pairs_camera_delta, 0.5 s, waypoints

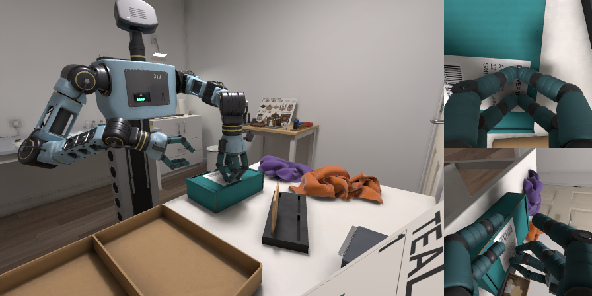R -120 23 719, 81 30 51, 37 -93 -3, 30, tips 19 -23 131, 19 23 131, -19 23 131, -19 -24 131. L 32 89 659, 2 97 25, 68 17 -72, 0, tips 18 7 129, 19 -7 129, -19 -7 129, -19 7 129. Base. Camera 331, -1 -97 -25

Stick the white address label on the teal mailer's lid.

R: position x=-4 y=-4 z=-9 rotation rx=+0.1 ry=+0.0 rz=+0.1 grip=+8 thumb thumb_x=+0 thumb_y=-5 thumb_z=+0 index index_x=+0 index_y=+5 index_z=+0 middle middle_x=+0 middle_y=+5 middle_z=+0 ring ring_x=+0 ring_y=-5 ring_z=+0 | L: position x=+0 y=-4 z=+2 rotation rx=+0.3 ry=-0.1 rz=+0.3 grip=+3 thumb thumb_x=+0 thumb_y=+5 thumb_z=+1 index index_x=+0 index_y=-4 index_z=+1 middle middle_x=+0 middle_y=-3 middle_z=+1 ring ring_x=+0 ring_y=+4 ring_z=+1 | base forward=+0 left=+0 turn_left=+0.0
